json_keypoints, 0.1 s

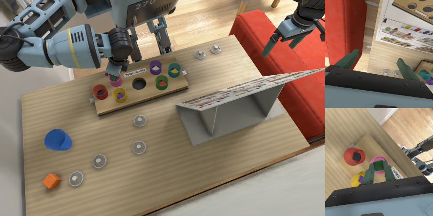R 291 -299 83, -22 -27 -94, -78 63 1, 26. L 561 276 192, 0 -1 -100, -15 -99 1, 110. Base. Camera 784 -329 732, -37 19 -91, 48 88 -1
{"right": {"points": [317.5, -266.6, 195.9, 308.5, -313.1, 83.3, 272.7, -284.3, 83.6]}, "left": {"points": [561.7, 277.1, 312.4, 551.5, 212.0, 192.9, 571.2, 340.4, 191.9]}, "base": [0.0, 0.0, 0.000]}

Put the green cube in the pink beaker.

{"right": {"points": [316.4, -267.1, 194.2, 314.3, -318.0, 81.4, 266.8, -279.9, 81.5]}, "left": {"points": [561.6, 277.5, 312.7, 551.4, 212.3, 193.3, 571.2, 340.8, 192.2]}}
